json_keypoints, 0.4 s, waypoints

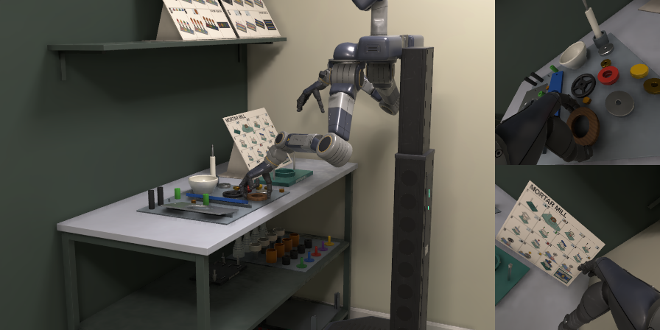R 457 -397 275, 0 0 -100, 100 -1 0, 96, tips 15 -12 123, 21 106 124, 4 106 125, -13 107 122, -28 104 102. L 413 251 27, 0 -1 -100, -97 -25 0, 73, tips 15 -4 124, 24 -92 125, 6 -92 125, -10 -41 58, -21 -41 53. Base. Camera -676 2457 644, 45 -87 -20, -89 -45 -1
{"right": {"points": [456.5, -396.9, 395.4, 398.8, -396.7, 275.3, 514.8, -397.6, 275.6], "thumb": [14.9, -12.0, 123.1], "index": [21.1, 105.7, 124.2], "middle": [4.0, 106.3, 125.3], "ring": [-12.5, 106.7, 121.6], "little": [-28.1, 104.4, 102.2]}, "left": {"points": [413.2, 252.1, 146.6, 368.3, 239.8, 26.7, 458.1, 263.1, 26.6], "thumb": [15.1, -4.1, 124.4], "index": [24.0, -92.0, 125.2], "middle": [6.1, -91.9, 125.1], "ring": [-9.7, -40.8, 57.6], "little": [-21.5, -40.6, 52.6]}, "base": [0.0, 0.0, 0.000]}

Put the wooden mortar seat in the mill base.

{"right": {"points": [456.3, -396.7, 395.6, 398.8, -396.4, 275.3, 514.8, -397.6, 275.8]}, "left": {"points": [414.4, 244.6, 222.7, 376.7, 234.5, 102.7, 452.5, 253.5, 102.7], "thumb": [16.0, -23.1, 124.0], "index": [23.2, -83.1, 126.2], "middle": [6.1, -83.5, 124.3], "ring": [-9.7, -41.3, 57.0], "little": [-21.3, -41.1, 51.6]}}
